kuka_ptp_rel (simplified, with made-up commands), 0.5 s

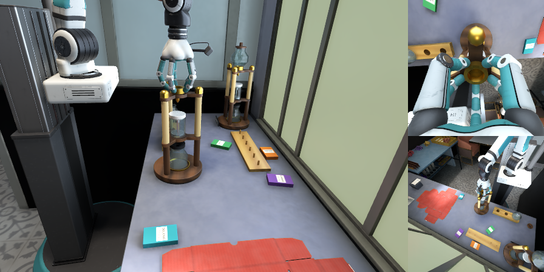R joints 30 2 124 0 55 123, 407 -199 335, 0 1 -100, -90 -44 0, 50, tips 0 -32 146, 30 -9 146, 19 27 145, -20 27 146, -32 -9 146. Torso joints 732. Base. Camera 326 -981 531, 20 88 -43, 98 -20 4

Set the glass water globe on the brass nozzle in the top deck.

PTP_REL {A1 0.09, A2 -1.41, A3 -1.12, A4 -0.01, A5 2.54, A6 -0.07}
GRIP(58.9)
SET_thumb({thumb_x 0.0, thumb_y -1.2, thumb_z -0.1})
SET_index({index_x 2.2, index_y -1.1, index_z -0.3})
SET_middle({middle_x 0.4, middle_y -0.4, middle_z 0.5})
SET_ring({ring_x 0.1, ring_y 0.6, ring_z -0.2})
SET_little({little_x -1.2, little_y -1.1, little_z -0.1})
